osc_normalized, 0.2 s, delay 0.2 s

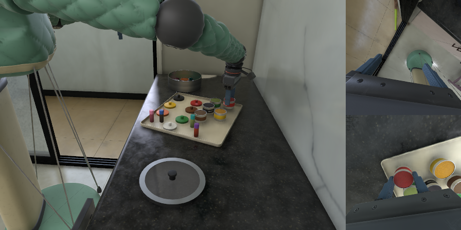R 886 -155 52, 0 0 -100, -69 -73 0, 48. L 457 451 242, 0 0 -100, 0 -100 0, 110. Base. Camera 393 -1066 515, 22 85 -47, 97 -24 0

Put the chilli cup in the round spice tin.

[-0.040, 0.157, 0.115, 0.000, 0.000, 0.000, 0.30, -0.003, -0.002, 0.002, 0.000, 0.000, 0.000, -1.00, 0.000, 0.000, 0.000]
